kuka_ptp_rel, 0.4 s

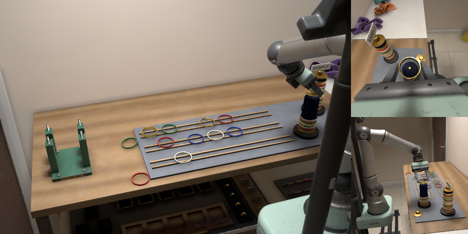R joints -6 -8 3 127 -47 73 -66, 368 -103 193, 6 -70 -71, -100 -8 0, 59. Torso joints 441. Camera -667 688 856, 81 -23 -53, -29 -96 -2

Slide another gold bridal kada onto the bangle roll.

PTP_REL {A1 0.17, A2 2.49, A3 0.08, A4 3.01, A5 -1.55, A6 -3.69, A7 4.29}
GRIP(53.7)
